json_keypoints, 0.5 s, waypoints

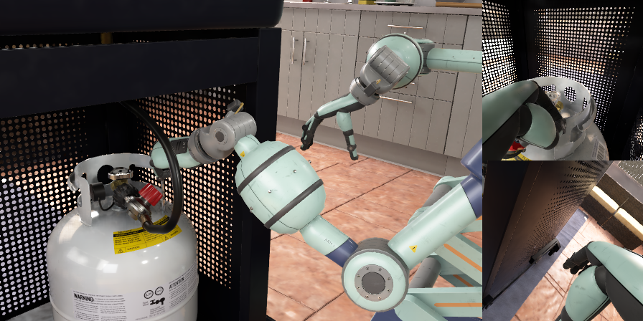R 451 27 609, 0 0 -100, 100 0 0, 96, tips 15 -12 123, 21 106 124, 4 106 125, -13 107 122. L 665 307 586, 43 -45 -78, -83 -54 -14, 0, tips 18 -61 115, 14 -72 127, 7 -45 62, -10 -43 56. Camera 67 973 922, 52 -79 -32, -83 -55 3
{"right": {"points": [451.0, 27.0, 729.2, 393.0, 26.9, 609.2, 509.0, 26.8, 609.2], "thumb": [14.9, -12.0, 123.1], "index": [21.1, 105.6, 124.2], "middle": [3.9, 106.3, 125.3], "ring": [-12.6, 106.7, 121.6]}, "left": {"points": [614.1, 361.2, 680.5, 656.9, 301.9, 584.8, 673.5, 312.6, 587.7], "thumb": [18.2, -61.0, 114.8], "index": [13.9, -71.7, 127.1], "middle": [6.6, -45.0, 62.4], "ring": [-10.1, -42.9, 55.6]}}

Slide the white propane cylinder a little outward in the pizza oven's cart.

{"right": {"points": [449.6, 26.0, 729.5, 391.9, 26.1, 609.4, 507.9, 26.0, 609.6]}, "left": {"points": [606.9, 350.0, 680.4, 648.0, 289.3, 584.8, 665.3, 300.0, 587.6], "thumb": [18.9, -71.9, 107.2], "index": [23.0, -22.6, 104.1], "middle": [6.6, -44.7, 62.2], "ring": [-10.1, -42.2, 56.2]}}
